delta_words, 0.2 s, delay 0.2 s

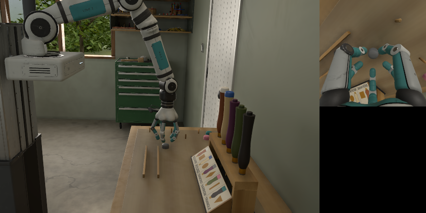R 44 503 1235, -1 100 -5, 100 1 1, 56, tips 0 -36 146, 34 -11 146, 21 29 146, -21 29 147, -34 -11 146. Base. Camera 1418, 1 27 96, 100 -3 0

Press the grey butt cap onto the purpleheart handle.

R right 1 down 27 near 1 tipaway 1 close 14t500507499i492503499m494492499r506492498l508503499 B500500500
